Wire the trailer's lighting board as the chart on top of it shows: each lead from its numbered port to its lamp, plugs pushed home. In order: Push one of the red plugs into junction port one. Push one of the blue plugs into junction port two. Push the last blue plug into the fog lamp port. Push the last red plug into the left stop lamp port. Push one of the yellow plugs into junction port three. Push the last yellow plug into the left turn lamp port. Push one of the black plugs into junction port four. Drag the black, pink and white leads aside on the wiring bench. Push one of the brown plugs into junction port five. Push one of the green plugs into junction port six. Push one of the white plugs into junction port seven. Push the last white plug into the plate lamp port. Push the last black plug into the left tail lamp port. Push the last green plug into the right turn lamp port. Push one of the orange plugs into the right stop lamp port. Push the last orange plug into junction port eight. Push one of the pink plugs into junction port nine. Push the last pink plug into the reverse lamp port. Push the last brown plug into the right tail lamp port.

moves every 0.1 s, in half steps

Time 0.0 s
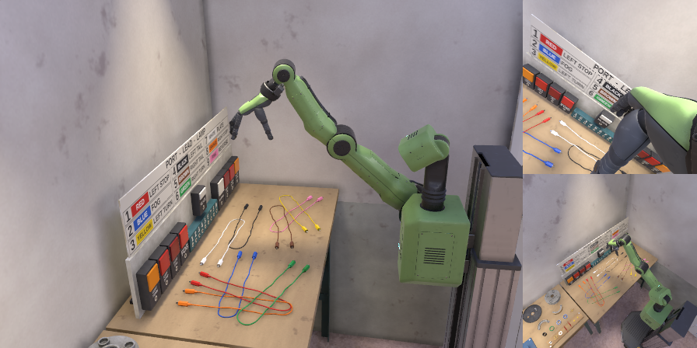C523 R492618602500600500402500519096t515488623i521606624m504606625r487607622e561626602

hold
Rm500498500
Ri498500500m500481499r500489501
Ri496500500m500456485r500458494
Ri495500500m502444462r502436467
Rm502458456r503448447
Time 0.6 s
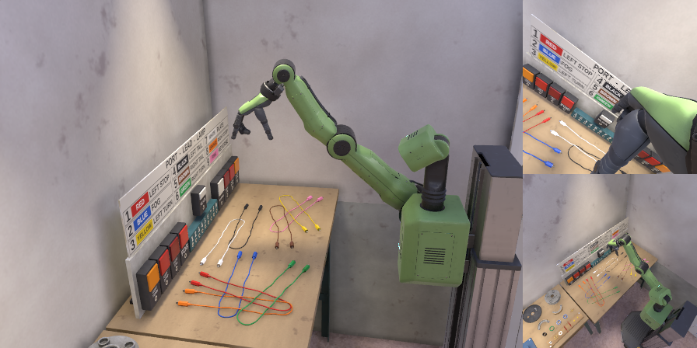C523 R492618602500600500402500519076t515488623i517605624m505553600r488551604e561626602

Ri498500500m502481468r502476456
Rr501496478
Rm500499494r500499493
Rt500501500i499499500m500500495r500500495
R494514510497504498500t500509501i499491501r500501496
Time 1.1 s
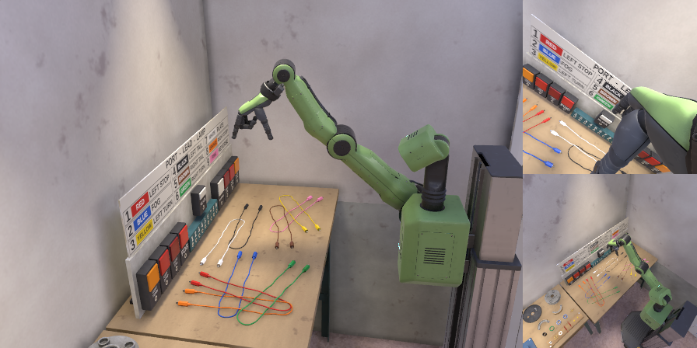C523 R492618603500600500402500520070t515489623i515604624m506543575r490539567e561626602

R484536530493510493500t500513501i500489501
R471560550487516487500t500514499i500485496
R467578564483520485500t500512494i500487491
R467588571481524486500t500513486i501486483
R468592574482528487500t500511484i501489486
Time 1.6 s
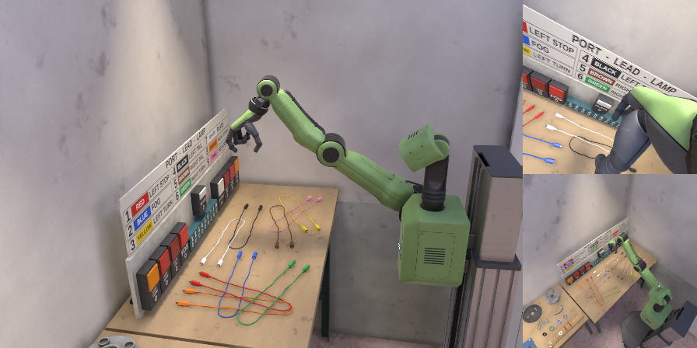C523 R484637618511598484408516536035t516511615i516580612m506544574r490540566e554635611

R474590576482528487500t501511488i501490492
R479590574484530488500t501512494i501490498
R484592575486530489500t501510498i500495500
R485594576488532490500t501504499i501495500
R488592575488532493500i500497500
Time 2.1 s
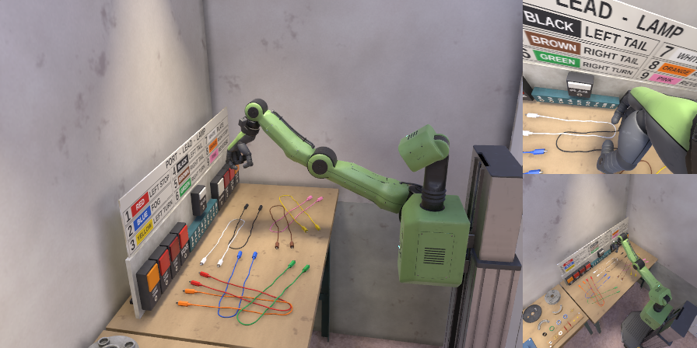C523 R479663638514593466425532557017t517524606i517569608m506543574r490540566e549651624

R494592574490534494500t500499500
R496594573490534494500t500502500i500498500
R499596573493534493500t500504500
R502594572495534497500t500501499i500497499
R505594571498534499500t500505499i501494498m500500498r500500498
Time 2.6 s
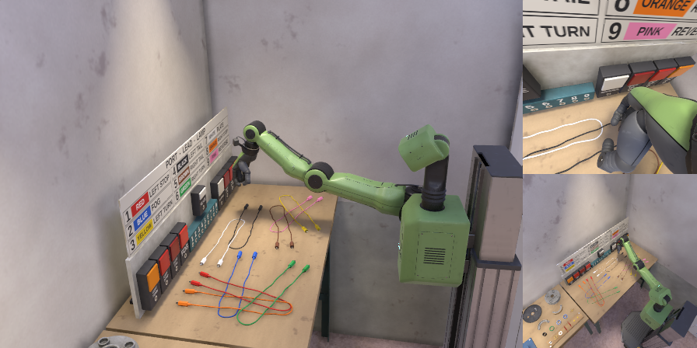C523 R478688658506590456448540576013t517526606i517566607m506543574r490540566e547669635

R506592570500534500500t500501500i500498500m501500500r501500500
R508588566500532500500t500504499i500497499m500500499r500500499
R509574557502528501500t500499501i499503501m500500502r500500501
R509560546503522502500
R506540528503514502500
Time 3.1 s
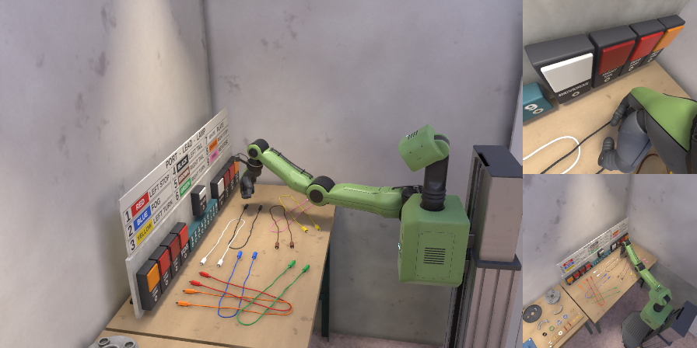C523 R479709673494590457469539587012t517528606i517566608m506543574r490540566e550686643

R503516511502506501500
R502502501
hold
hold
R500496500
